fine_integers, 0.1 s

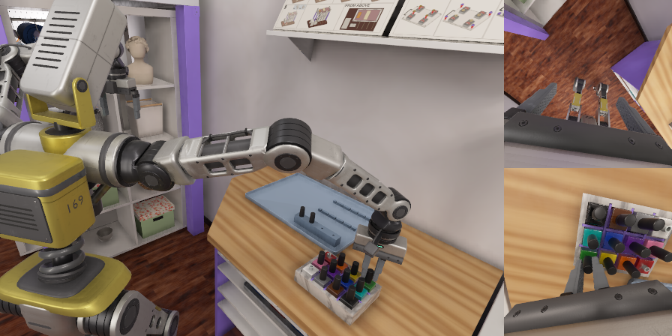R 110 -741 78, 0 0 -100, 25 97 0, 16. L 390 101 334, 0 0 -100, 0 -100 0, 110. Base. Camera -502 -529 628, 89 16 -43, 20 -98 5
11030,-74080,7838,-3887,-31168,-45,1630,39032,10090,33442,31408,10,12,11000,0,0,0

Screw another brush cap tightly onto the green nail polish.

11059,-74204,7851,-10319,-29754,-7,1014,39033,10065,33440,31407,4,12,11000,0,-2,-3
